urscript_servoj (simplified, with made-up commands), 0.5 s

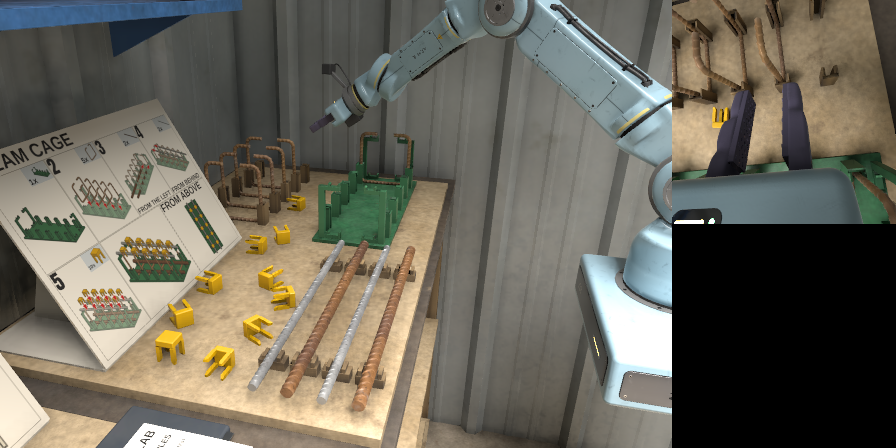R joints 31 49 -3 75 74 32 72, 741 -340 179, 82 -2 -58, 0 -100 3, 24. Torso joints 545. Base. Camera 376 880 468, 24 -89 -39, -97 -26 0
servoj([0.5407, 0.8638, -0.0560, 1.3079, 1.2831, 0.5524, 1.2504])
rq_move(171)
set_torso([0.545])
set_base([0.000, 0.000, 0.0000])

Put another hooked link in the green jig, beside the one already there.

servoj([0.4753, 0.9617, -0.0952, 1.1613, 1.2418, 0.5297, 1.3578])
